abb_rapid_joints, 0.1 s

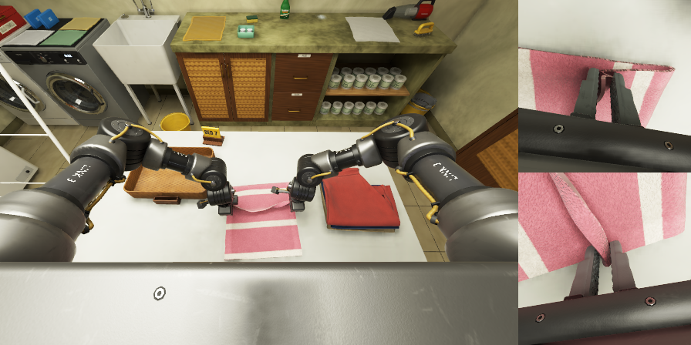R joints 70 15 -125 95 -48 -34 -106, 445 -142 31, 21 0 -98, 98 4 21, 15. L joints 69 13 -123 96 -51 -36 81, 431 125 32, 21 0 -98, 98 4 21, 15. Torso joints 909. Base. Head 0 58. Camera 119 0 790, 53 0 -85, 0 -100 0
T_ROB_R: MoveAbsJ [70.5,15.2,-124.8,94.6,-48.1,-33.5,-105.9], vmax, fine, tool0;
T_ROB_R: g_MoveTo 14.6;
T_ROB_L: MoveAbsJ [69.1,13.4,-123.4,95.8,-50.7,-35.8,81.4], vmax, fine, tool0;
T_ROB_L: g_MoveTo 15.2;
Set_torso [909.1];
Set_base [0.0,0.0,0.0];
Set_head [0.0,58.0];

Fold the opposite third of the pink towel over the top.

T_ROB_R: MoveAbsJ [70.5,15.2,-124.8,94.5,-48.0,-33.5,-106.0], vmax, fine, tool0;
T_ROB_R: g_MoveTo 29.6;
T_ROB_L: MoveAbsJ [69.1,13.4,-123.4,95.9,-50.8,-35.9,81.5], vmax, fine, tool0;
T_ROB_L: g_MoveTo 30.2;
Set_base [0.1,0.0,0.0];
